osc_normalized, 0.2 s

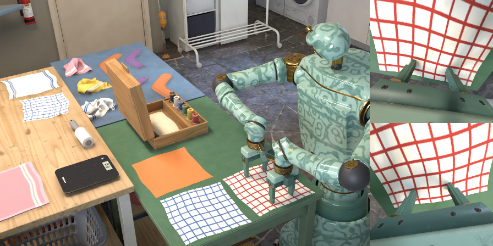R 403 -70 814, -1 1 -100, 100 1 -1, 77. L 406 107 814, -1 0 -100, -100 -1 1, 74. Base. Camera 1269 1160 1966, -36 -77 -52, -89 45 -5

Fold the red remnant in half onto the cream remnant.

[-0.003, 0.001, -0.008, 0.000, 0.000, 0.000, -0.40, 0.000, 0.000, -0.006, 0.000, 0.000, 0.000, -0.36, 0.000, 0.000, 0.000]
